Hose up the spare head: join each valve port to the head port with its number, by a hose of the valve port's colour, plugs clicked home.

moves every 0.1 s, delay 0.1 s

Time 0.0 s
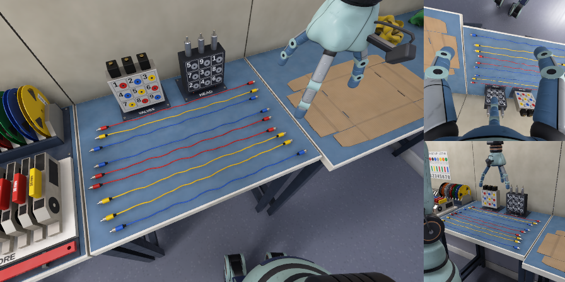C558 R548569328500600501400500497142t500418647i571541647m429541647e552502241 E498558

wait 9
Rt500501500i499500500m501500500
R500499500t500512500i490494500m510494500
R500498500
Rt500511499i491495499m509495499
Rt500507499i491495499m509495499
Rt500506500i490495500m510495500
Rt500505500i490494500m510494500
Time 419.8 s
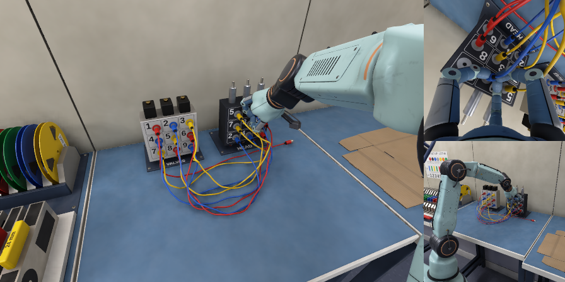C538 R532585391479573565409510460007t500484635i509506630m497508631e545514267 E482538

Rt500514489i489493490m508492489
Rt500500497i504502500m492501499
Rt500494499i510505502m486505502
Rt500495498i512506503
Rt500496498i510505503m489502503
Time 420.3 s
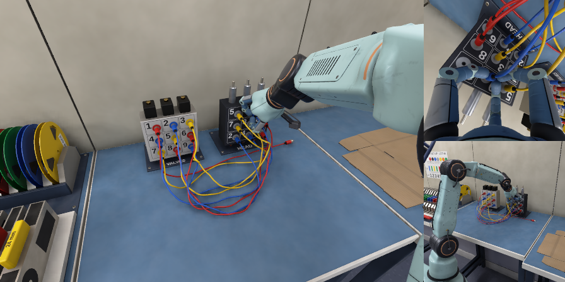C538 R532585391479573565409510460017t500480634i513508631m489509631e545514267 E482538

Ri504502501m492501502
Rt500500499m492500502
Rt500501500i499499500m492500502
Rm491500503
R500499500m490500503
R500498499m490500503
R502495495498501500500m490500503
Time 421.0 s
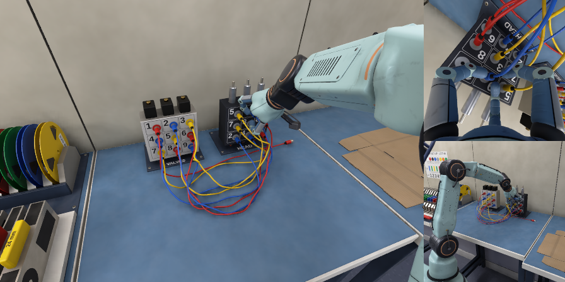C538 R532584390478573565409510459025t500478632i518511632m485511631e545514266 E482538

R505490488496501499500
R510488483492505499500m498500501
R517489483489513501500m504500499
R522493487488519502500m506500498
R524500493488523503500
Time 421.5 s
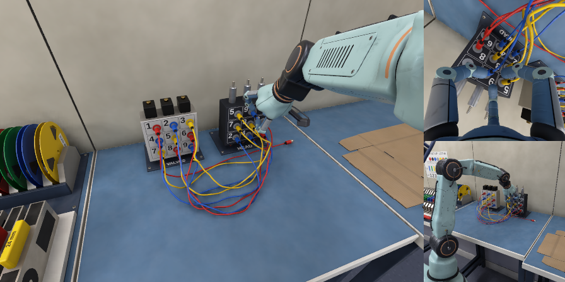C538 R536580384484579559406505467030t500478632i518511632m477510634e546512262 E482538

R523504498488524504500m503500499
R523507501489525505500m501500500
R522509503489526505500
R521512506489526504500
R520516510489525504500
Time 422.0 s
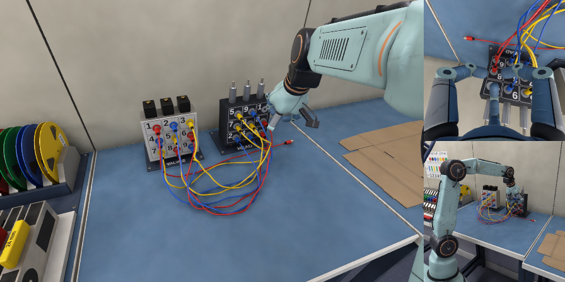C538 R551583382501591542402494517027t500478632i518511632m481511632e546515271 E482538

R519520513489525504500
R518524515489525504500
R517527518489525504500
R517530521489525505500
R516532522490524505500
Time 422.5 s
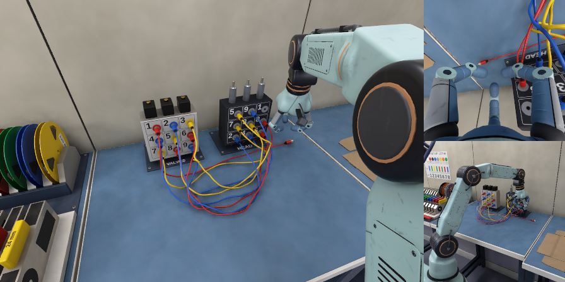C538 R560594388508597521419494558027t500478632i518511632m481511632e549524289 E482538

R515533520491522504500
R512534517492519503500
R508530511495513502500
R504524505
R501514500
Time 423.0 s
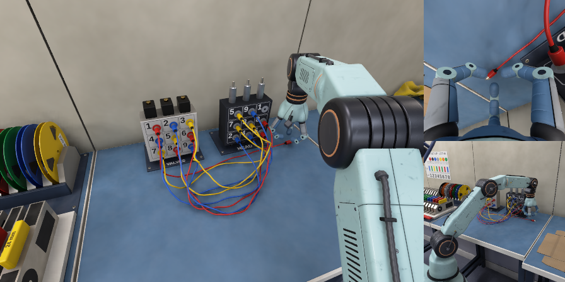C538 R568613397505600502447501585027t500478632i518511632m481511632e554544310 E482538

R500506500
R500501500
hold
hold
hold
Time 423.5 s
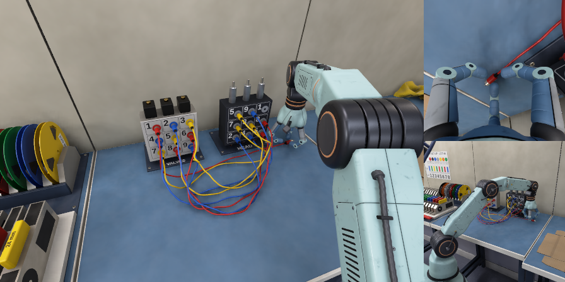C538 R568616398505600502447501585027t500478632i518511632m481511632e554543310 E482538

R503503507
R506506513500501500500
R506509512
R504509506
R501508502
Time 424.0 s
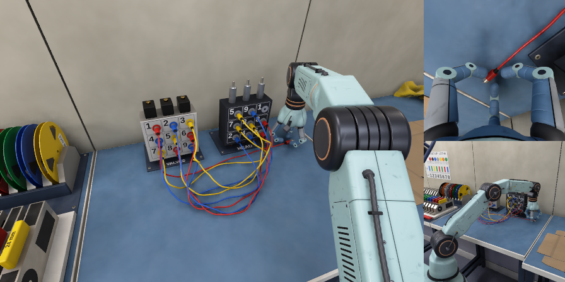C538 R570619402505600502448501585027t500478632i518511632m481511632e556548314 E482538

R500507501
R500505500
hold
hold
Rt500504500i497498501m504498500
hold
